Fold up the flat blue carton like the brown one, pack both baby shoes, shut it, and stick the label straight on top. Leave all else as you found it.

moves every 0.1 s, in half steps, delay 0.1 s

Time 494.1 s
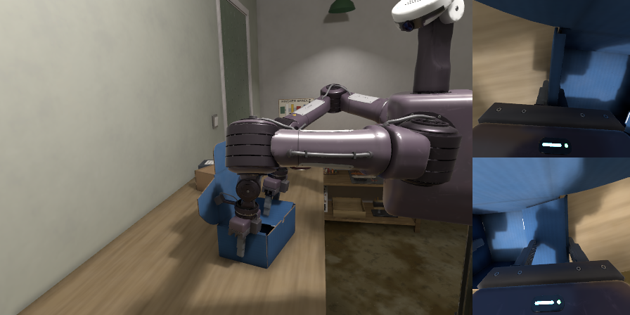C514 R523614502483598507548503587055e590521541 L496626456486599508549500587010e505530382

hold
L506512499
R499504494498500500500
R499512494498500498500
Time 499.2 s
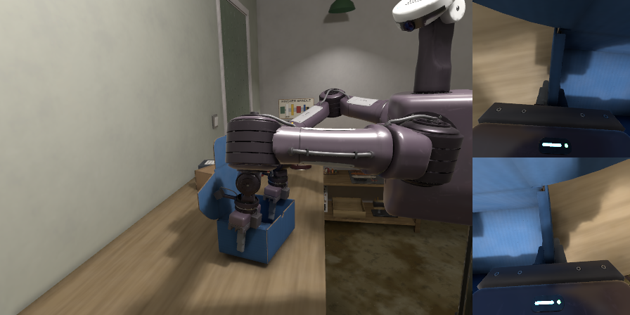C514 R525622507486599508549500587010e590525542 L496622456487599508548500587010e506528381

B500497501
B500491504
B501484507
B501478509
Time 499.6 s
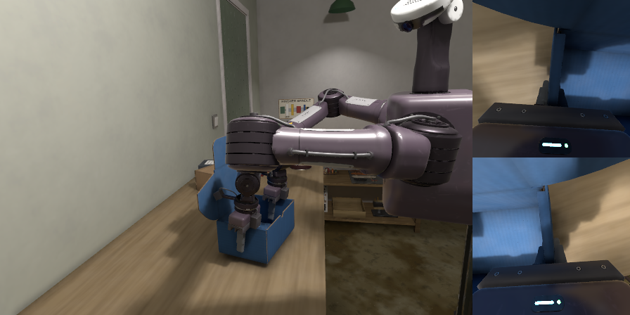C514 R525622508486599508548499588010e590525544 L497622457487599508547499588010e508528383

B501472511
B501466514
B501461516
B501456518
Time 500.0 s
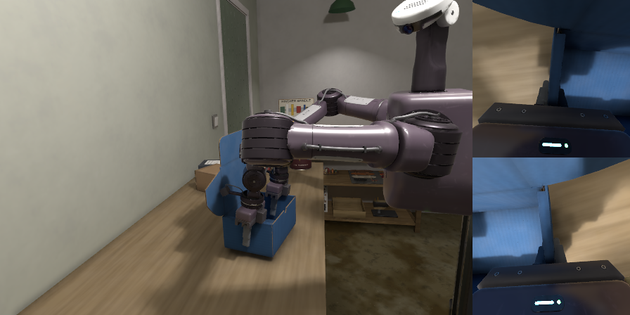C514 R527622517486599507545500589010e591525553 L501622464487599507544500590010e513528389

B501452520
B502448521
B502445522
B502442524
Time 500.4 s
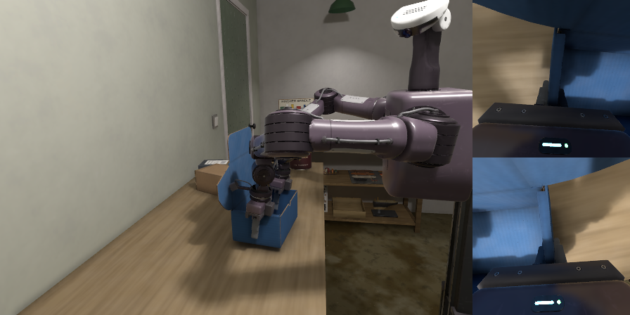C514 R531622530485599507539500592010e592525570 L509622476486599506539500592010e525528402

B503439525
B503438526
B502437526
B502436526
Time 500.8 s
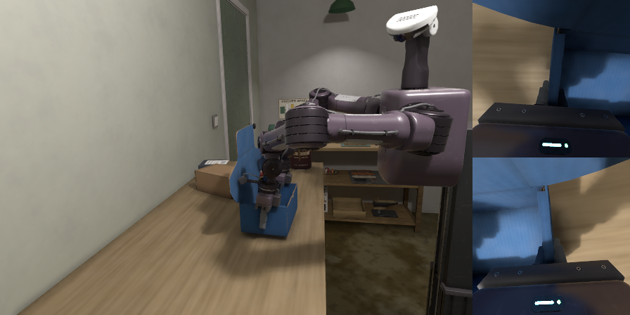C514 R534622548485599505532500595010e592525591 L516622493486599505531500595010e538529419

B503436526
B503438526
B502440525
B502442524
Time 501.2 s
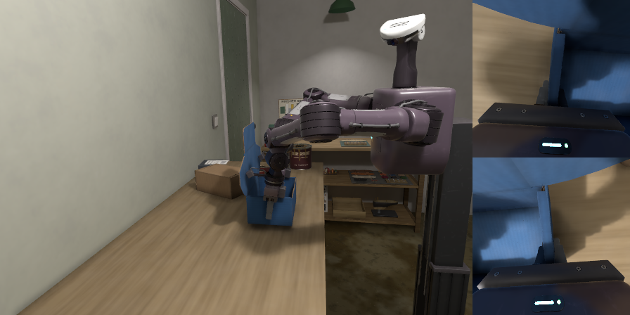C514 R536622567484599504524500597010e590525614 L522622510485599504523500597010e550529438

B502444523
B502447522
B502452520
B502456518
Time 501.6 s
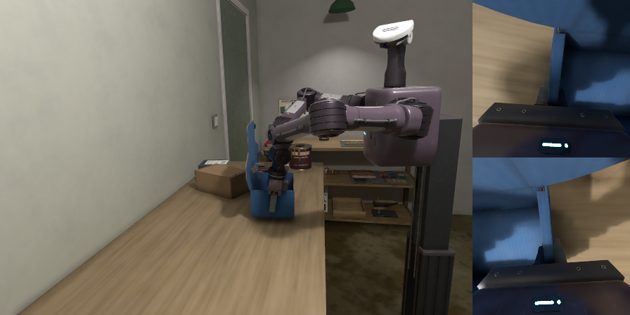C514 R537622584484599503516500599010e586525639 L527622527485599502516500599010e562529459

B501461516
B501466514
B501472511
B500478509
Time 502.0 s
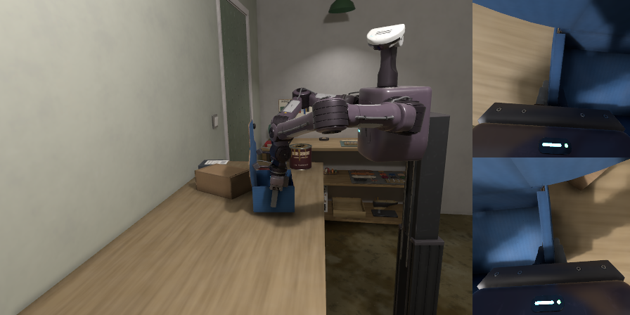C514 R536622595484599502512500599010e583525651 L529622537485599502511500599010e567529471

B500484507
B500490504
hold
hold
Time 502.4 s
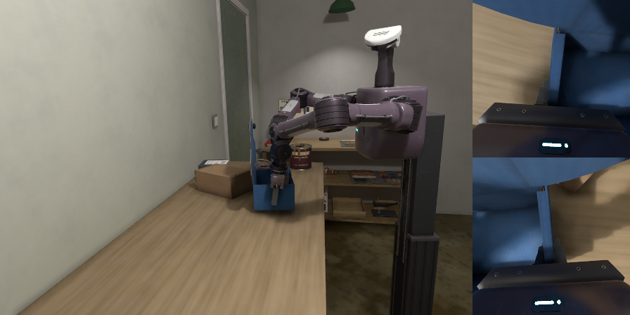C514 R536622598484599502510500599010e582525654 L530622540485599502510500599010e568529474

hold
hold
hold
hold
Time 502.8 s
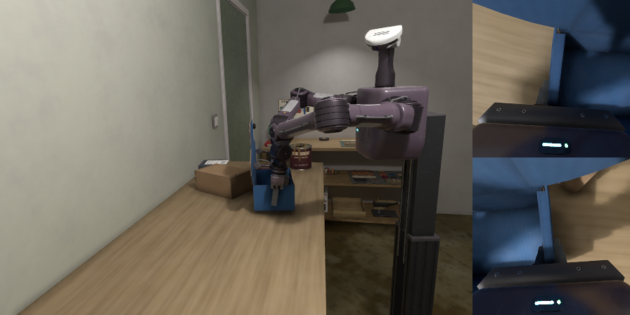C514 R536622597484599502510500599010e582525655 L530622539485599502510500599010e568528474

R501498474 L499498474
R498498444 L496498444
R496498428 L494498428
R496498426500500500500 L496498426
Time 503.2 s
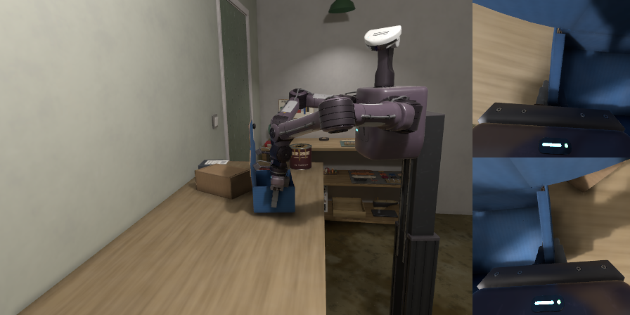C514 R535622588484599502511500599010e578526647 L529622530485599502510500599010e572529466

R497498430 L495498432
R498500442500502500500 L496498442
R501510468 L499506468500500500500
R501518494 L501516494
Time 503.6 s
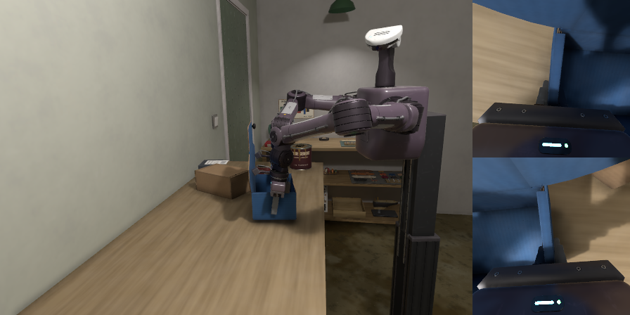C514 R534622575484599502511499599010e574527637 L527622517485599502511499599010e577529459

R501520506 L503518506
R503516506 L503514506
R502508502 L504508502
R504502500500500500500
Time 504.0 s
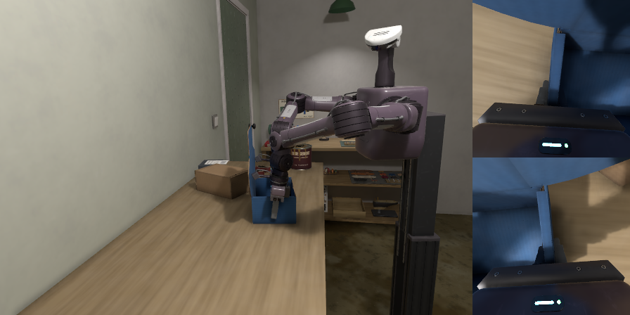C514 R534626575485599502511500599010e573530636 L527626517485599502511500599010e577531459

hold
hold
R502498502 L502498500
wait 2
R502500502 L502498502
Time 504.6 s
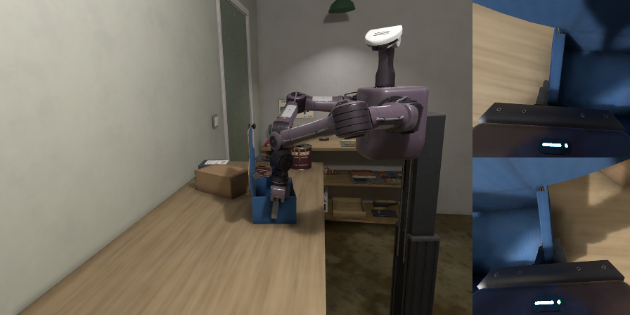C514 R534626575485599502511500599010e573530636 L527626517485599502511500599010e577531459

R502500502500500500514 L502498502500500500514
hold
hold
hold
hold
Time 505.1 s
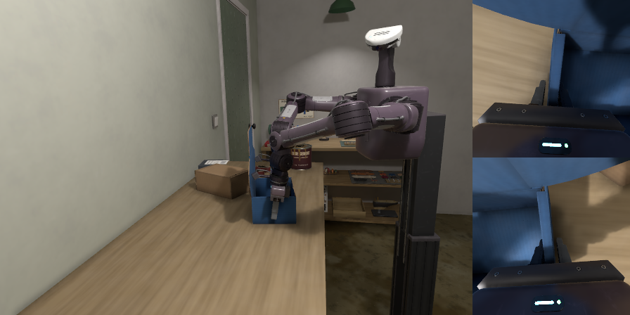C514 R534626575485599501511500599024e573530636 L527626517485599502511499599024e577531459

hold
R502498502
R502476502 L502476502
R500442504500498502540e504466502 L502442502498500502500
R503408506500498500540e512430501 L504434502
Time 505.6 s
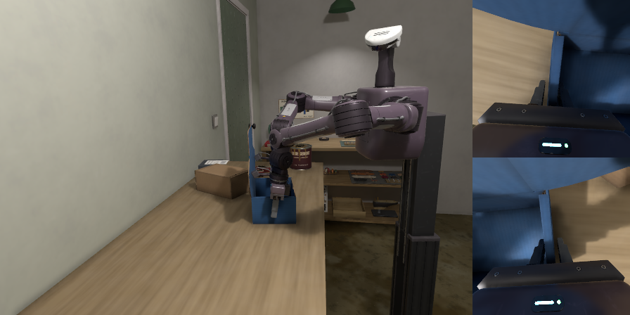C514 R533620575484599502511500599024e574526637 L527620517484599502511500599024e578528458

R505388506500500500540e520410496 L506450501
R512400533498508500540e532416521 L504460502e500480504
R518428573496516502540e543444560 L502462502e501470508
R521460602496520502540e545480586 L502464504e501470508
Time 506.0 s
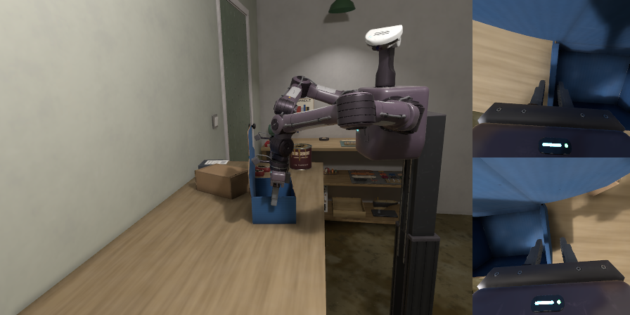C514 R535599583483599501516501599050e582508644 L527610516484599502511500599024e579522458

R522486616494522501528e550502595 L503464506e503472506
R521500620494524501500 L502466502e506470503
R519500621496524502500 L504466496502500500540e508474501
R504500616500520502500 L505466489504500500540
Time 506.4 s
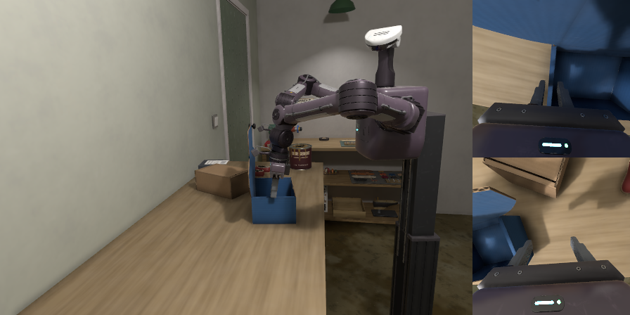C514 R539598609482598500534506594078e595510665 L527603517484599502511500599024e581516457

R486500614502516502500 L508468483504500500540
R472502612502514500500 L508472477504500500540
R460502613504512500500 L507476475506500499536
R456502613506510499500e511502509 L509480473508500499500
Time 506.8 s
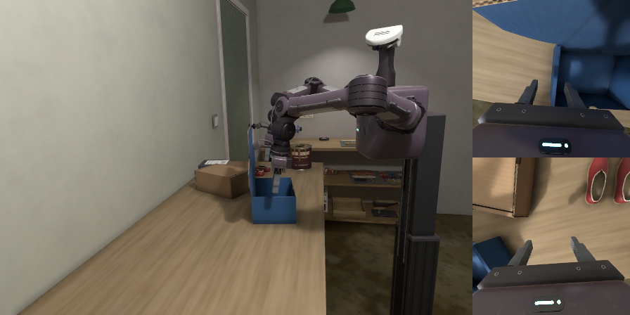C514 R533598635482598503544505590078e604514675 L529596512485599506511496599064e586515453

R456502611504510500500 L511484471508500499500
R457500609504510502500 L511486471508500499500
R457502609506510501500 L511486471508500499500
R457510607506510499500 L513486470508500499500
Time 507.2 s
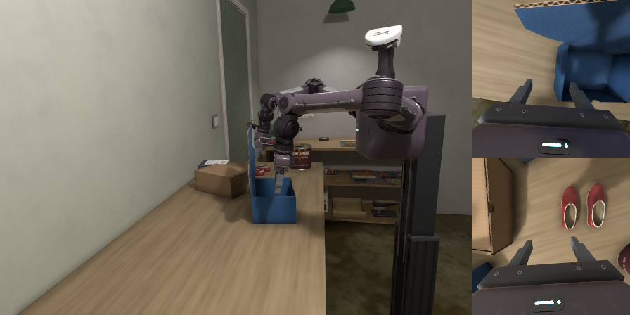C514 R523599660483598508551502586078e605515676 L530593506485598512511489599076e593517446

R459524603504508500500 L511488469508500499500
R471556571502506502500 L511488469508500499500
R487592534502504502500 L511488471508500499500
R499578508 L510492479
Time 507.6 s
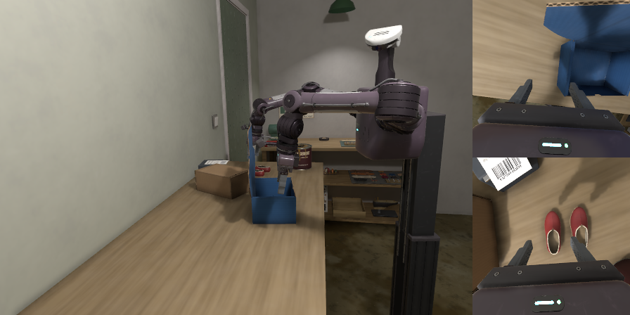C514 R517612676484598510555500584078e600521674 L532591499486597518511483598076e600520440

R502530498
R502502496 L504498498
R504498498
hold
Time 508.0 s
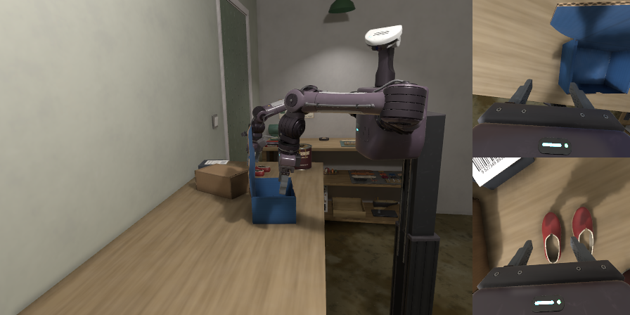C514 R517616676484598511555500584078e599523674 L533590498486597519511483598076e601520440

hold
hold
R506498499 L504500498
hold
hold
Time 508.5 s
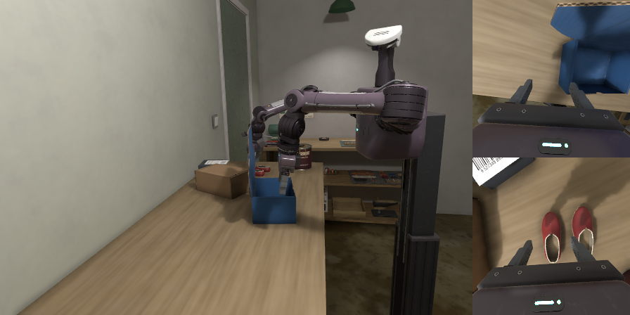C514 R517616676483598511555500584078e599523674 L532590498486597519511483598076e601520440

hold
hold
R508508495500502500504
R513520493500504500500
R512542495500504500500
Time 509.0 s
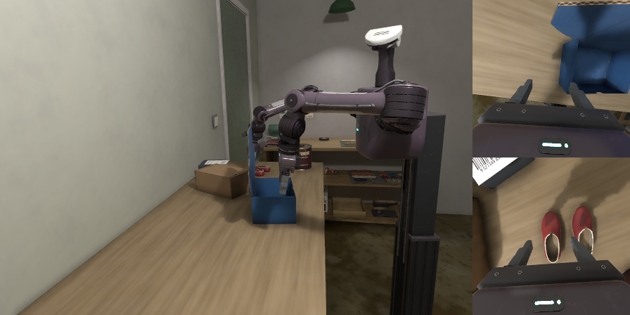C514 R518617676484598511556500583078e600524675 L533590498486597519511483598076e601520440

R506558497
R504548500
R502526500500500500460
R502512500500500502460
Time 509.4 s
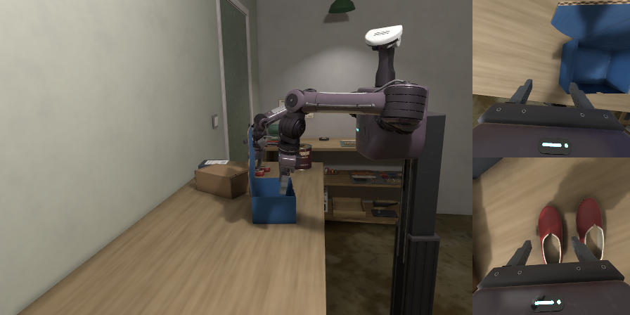C514 R519628675484598511557500582082e598529674 L533590498486597519511483598076e601520440

R504506500500500502460
hold
L504498500
R502498500500500500470
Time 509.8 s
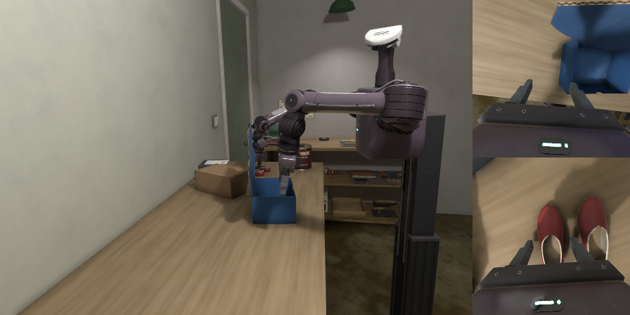C514 R519629675483598511557500582068e598529674 L533590498486597519511483598076e601521440

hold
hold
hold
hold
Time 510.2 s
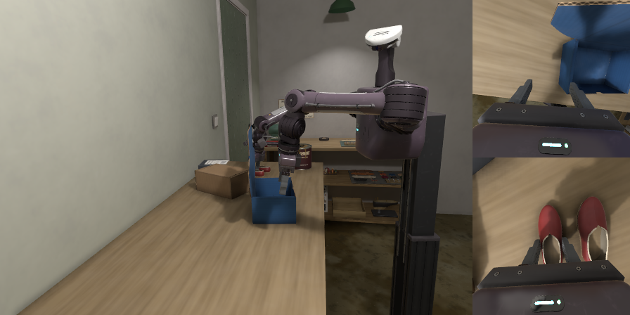C514 R518629675483598511557500582042e598529674 L533590498486597519511483598076e601520440

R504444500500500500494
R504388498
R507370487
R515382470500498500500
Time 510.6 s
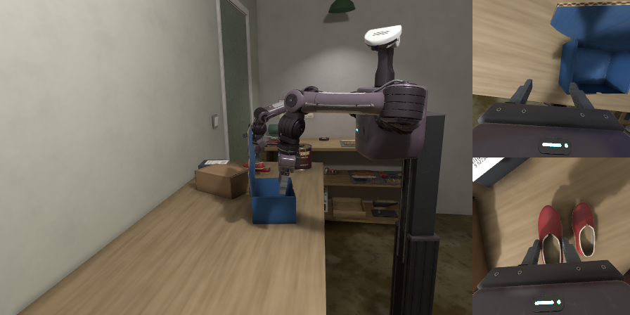C514 R519611674483598511557500582045e602522676 L533590498486597518511483598076e601521440

R529418435498494498500
R540456401496490498500
R546480384496488500500e504486498
R550492380496490500500
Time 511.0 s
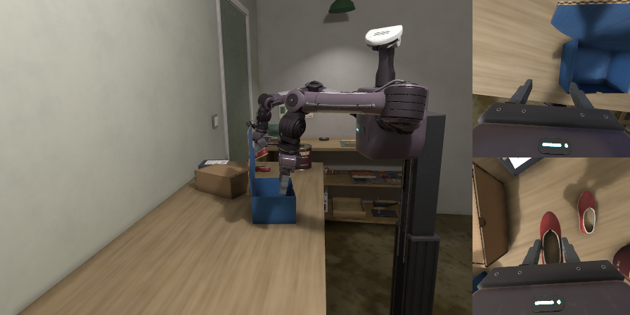C514 R526599655482598508551502586042e606517677 L533590498486597519511483598076e601521440

R552496380496490500500
R550496380496488498500e480490484
R547496378494488499500e473472471
R543498379494488501500e466470461
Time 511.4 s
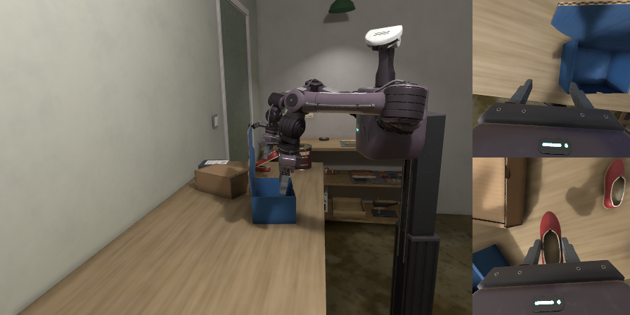C514 R536598628482598504544505590042e603513674 L533590498486597519511483598076e601520440

R533498378498488500500e452478449
R519498375500488500500e439484434
R503500375500488500500e431490417
R489500374500486500500e434490404
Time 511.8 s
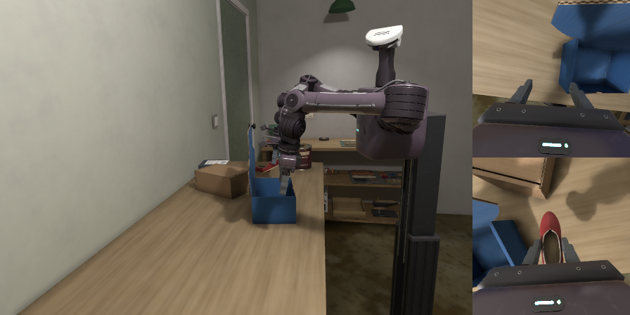C514 R540598601481598502535505593042e591509660 L533590498486597519511483598076e601520440

R485502375502486500500e438494394
R485500377502486502500e448494387
R487500379502486502500e463482379
R487500377502486502500e473486374
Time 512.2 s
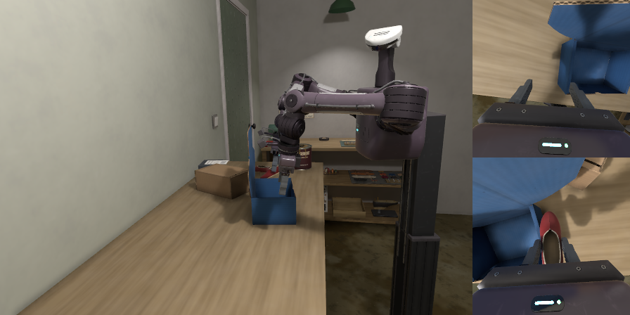C514 R536598573481598502525503597042e579506635 L532590498486597519511483598076e601520440

R485500379502486502500e481502375
R485500377502486502500
R485500379502486502500
R486500387502488502500
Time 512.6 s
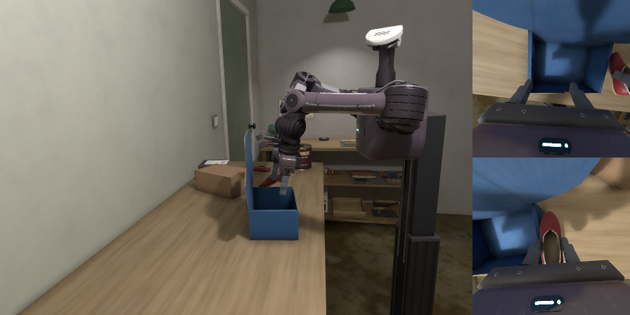C514 R531599545481598503515500599042e577508607 L533590497486597519511483598076e601521440

R493500432500492502500
hold
hold
R503496510
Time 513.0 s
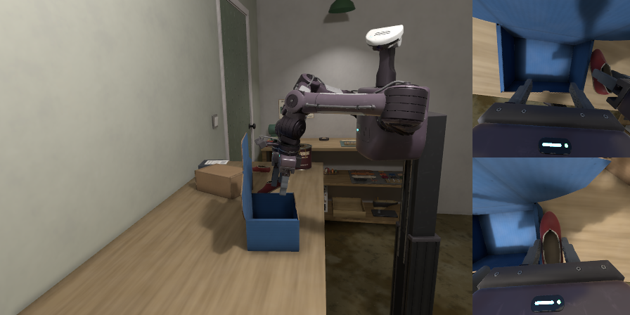C514 R530599535480598502511500599042e578510598 L533591497486597519511483598076e601520440

R503494508 L500500500500500500460
R503480512 L491510471496500500460
R506464521 L482518444490500501460
R508462533 L479520436488500501500e496496502
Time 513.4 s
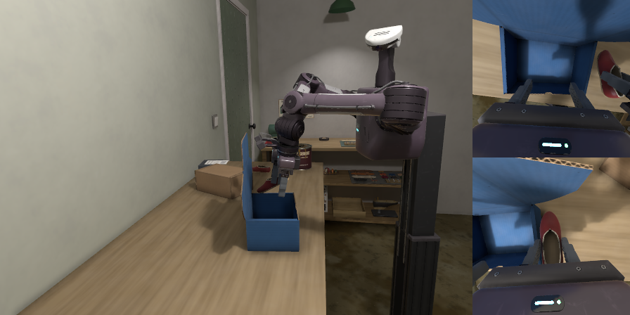C514 R530596537480598502511500599042e578509599 L531592493486598516511485598076e601521440

R507468544 L477520438488500501500
R507478551 L476518440488500501474
R508486555 L478520440488500501500
R508492555 L478520440488500503500
